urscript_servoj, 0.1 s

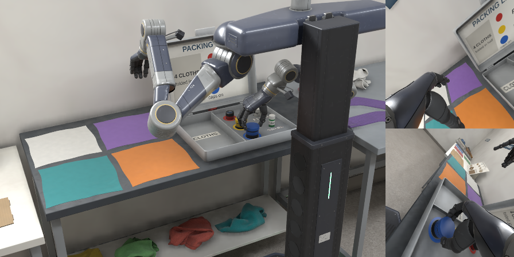R joints 45 33 -117 131 18 -74 6, 223 45 78, 16 -1 -99, 18 98 2, 46, tips 14 16 124, 23 77 125, 6 77 125, -10 43 56, -22 41 51. L joints 103 71 -50 121 85 -97 9, 329 401 293, 0 0 -100, -100 0 0, 96, tips 15 12 123, 21 -106 124, 4 -106 125, -13 -107 122, -28 -104 102. Torso joints 635. Base. Camera -1224 949 924, 81 -37 -45, -43 -90 -3
servoj([0.7802, 0.5816, -2.0472, 2.2811, 0.3112, -1.2897, 0.1050]) # right
rq_move(133) # right
set_thumb([0.014, 0.016, 0.124]) # right
set_index([0.023, 0.077, 0.125]) # right
set_middle([0.006, 0.077, 0.125]) # right
set_ring([-0.010, 0.043, 0.056]) # right
set_little([-0.022, 0.041, 0.051]) # right
servoj([1.7913, 1.2341, -0.8775, 2.1067, 1.4791, -1.6897, 0.1502]) # left
rq_move(0) # left
set_thumb([0.015, 0.012, 0.123]) # left
set_index([0.021, -0.106, 0.124]) # left
set_middle([0.004, -0.106, 0.125]) # left
set_ring([-0.013, -0.107, 0.122]) # left
set_little([-0.028, -0.104, 0.102]) # left
set_torso([0.635])
set_base([0.000, 0.000, 0.0000])

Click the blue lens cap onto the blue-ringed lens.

servoj([0.7667, 0.5759, -2.0295, 2.2769, 0.3169, -1.3057, 0.0988]) # right
rq_move(174) # right
set_thumb([0.020, 0.063, 0.106]) # right
set_index([0.021, 0.052, 0.118]) # right
set_middle([0.006, 0.054, 0.117]) # right
set_little([-0.021, 0.041, 0.051]) # right
